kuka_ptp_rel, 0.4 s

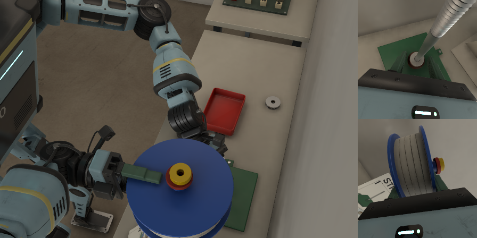R joints 123 31 -118 131 -3 -95 -157, 537 -104 346, 100 6 0, 0 -1 100, 62. L joints 89 31 -94 87 42 -36 43, 621 77 63, 58 -40 -71, -56 -83 0, 54. Torso joints 457. Base. Camera 717 -392 1020, -23 54 -81, 95 32 -5

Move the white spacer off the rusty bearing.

R: GRIP(21.8)
L: PTP_REL {A1 -0.04, A2 -0.11, A3 -0.01, A4 -0.25, A5 0.14, A6 0.09, A7 -0.16}
L: GRIP(0.0)
